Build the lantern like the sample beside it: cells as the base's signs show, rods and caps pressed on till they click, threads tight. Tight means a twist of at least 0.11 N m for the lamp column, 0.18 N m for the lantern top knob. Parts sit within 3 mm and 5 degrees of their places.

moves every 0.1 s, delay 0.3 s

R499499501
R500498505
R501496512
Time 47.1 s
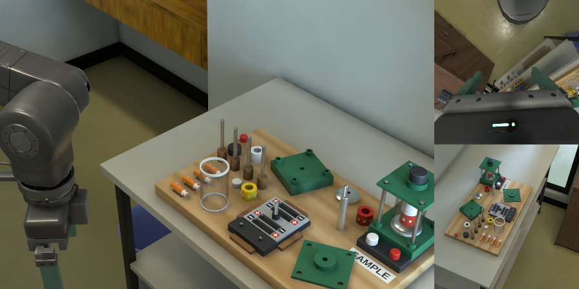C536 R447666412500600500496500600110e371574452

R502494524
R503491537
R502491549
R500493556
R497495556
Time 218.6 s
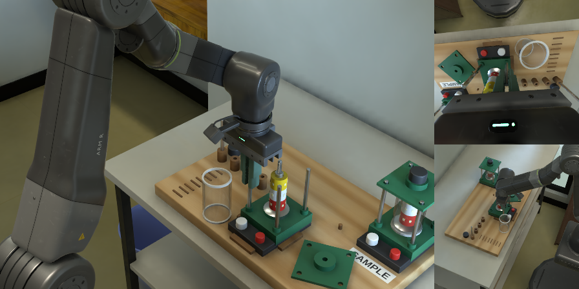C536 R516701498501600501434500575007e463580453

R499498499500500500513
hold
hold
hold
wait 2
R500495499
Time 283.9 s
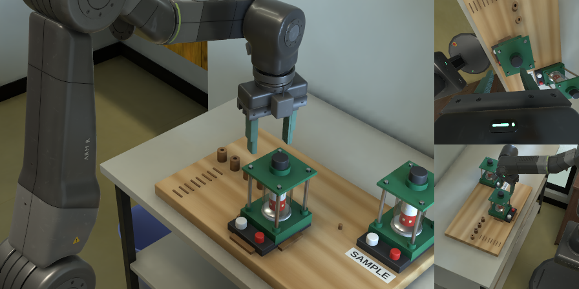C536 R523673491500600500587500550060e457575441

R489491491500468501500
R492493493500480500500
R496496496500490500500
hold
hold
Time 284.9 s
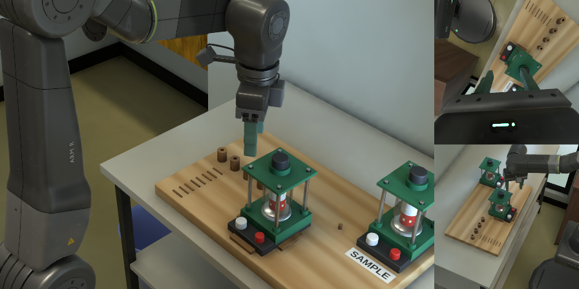C536 R516667485500600500523500597060e449572432

hold
hold
hold
hold
hold
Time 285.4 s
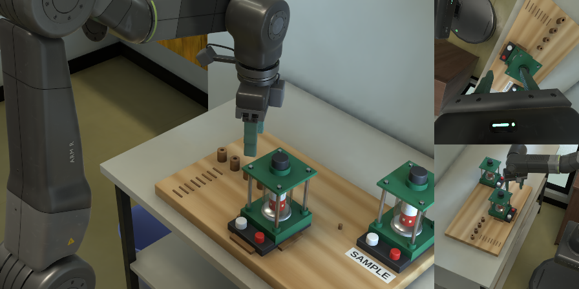C536 R516667485500600500523500597060e449572432

done
